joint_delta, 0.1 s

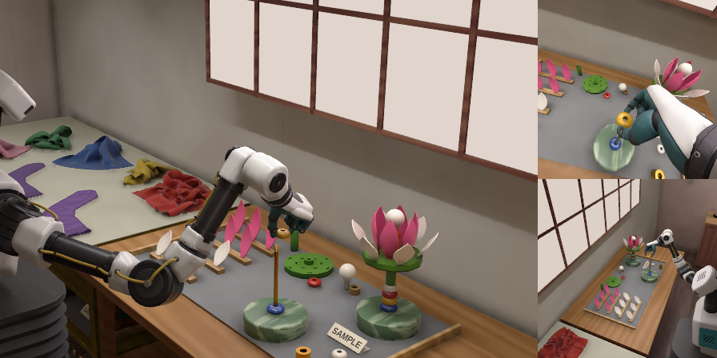R joints 70 54 84 67 -106 19, 552 -483 241, 3 40 -92, 99 -11 -2, 17, tips 15 24 124, 15 68 125, 6 45 63, -10 43 56, -22 42 51. Torso joints 190. Base. Camera -442 -1709 915, 58 75 -33, 79 -61 1

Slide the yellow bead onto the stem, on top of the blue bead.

R497529476580496429485t501511498i501489497m500500500r500500500l500500500 B500500500
